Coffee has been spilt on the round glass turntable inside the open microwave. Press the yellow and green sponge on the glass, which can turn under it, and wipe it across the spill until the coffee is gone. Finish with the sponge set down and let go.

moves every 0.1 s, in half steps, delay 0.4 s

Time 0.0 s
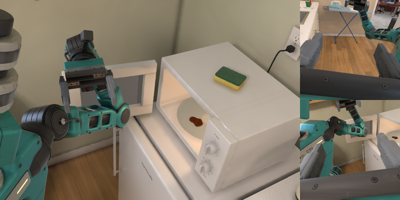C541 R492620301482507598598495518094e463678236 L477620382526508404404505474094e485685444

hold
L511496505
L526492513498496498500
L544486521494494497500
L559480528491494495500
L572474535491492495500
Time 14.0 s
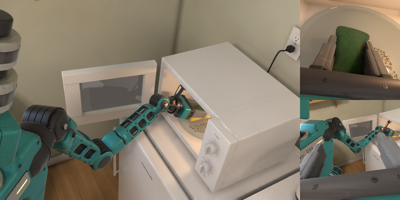C541 R492620301482507598598495518094e462678236 L570716488584542534537500407048e472712421

L517510490500506502500
L534510478498512502500
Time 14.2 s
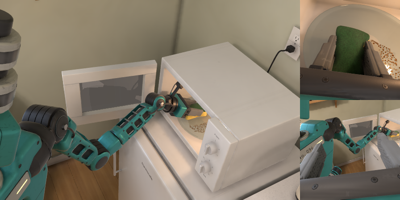C541 R492620301482507598598495518094e463678236 L564716490583542536540500408048e468713421

L547510469498514502500e524490503
L553510464498516502500e528488501
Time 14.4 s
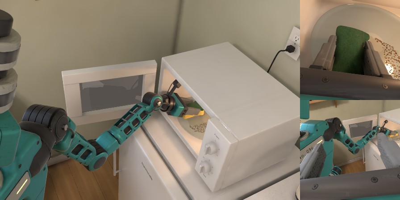C541 R492620301482507598598495518094e463678236 L564716491583541536540500408048e467713421

L551510467498516500500
L541510474498512500500
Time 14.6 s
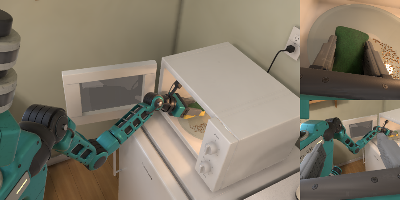C541 R491620301482507598598495518094e463678236 L567716489585542533536501407048e469713422

L530510477498510502500
L513510472
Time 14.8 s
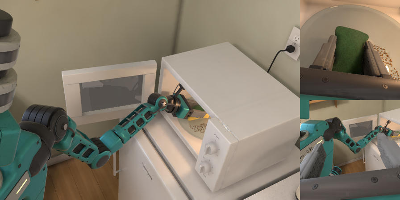C541 R492620301482507598598495518094e463678236 L572716486586542529531501405048e472711422

L498510466498506500500
L489510455
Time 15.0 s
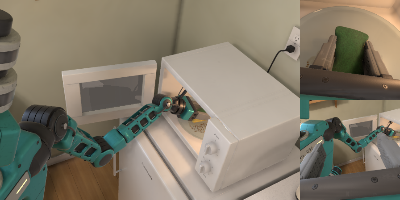C541 R491620301482507598598495518094e463678236 L576716483588541525527501404048e474710423

L486510445496506502500
L484510441496506502500
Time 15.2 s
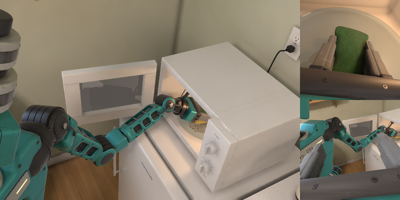C541 R492620301482507598598495518094e462678236 L578716481588542523525501403048e474710423

L484510443498506502500
L487510453e485516469
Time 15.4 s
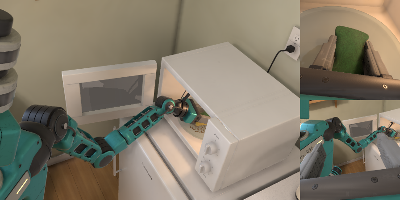C541 R492620301482507598598495518094e462678236 L577716478589541522524501403048e473711422

L490510467498504502500
L499510492
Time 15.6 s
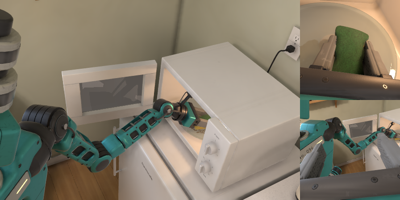C541 R492620301482507598598495518094e463678236 L575716471589541520522500402048e470714418

L508510515
L511510533
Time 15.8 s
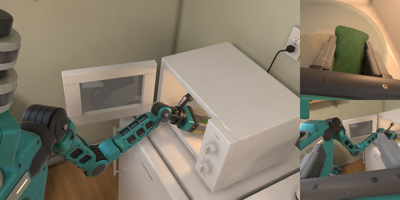C541 R492620301482507598598495518094e463678236 L574716467589541519521501402048e468715416

L515510547
L515510543
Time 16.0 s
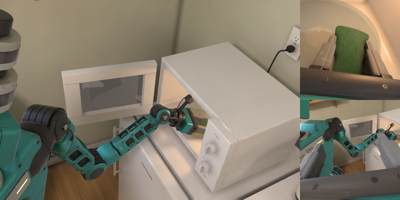C541 R492620301482507598598495518094e463678236 L574716465589541518520501402048e468716414

L507510529
L495510511
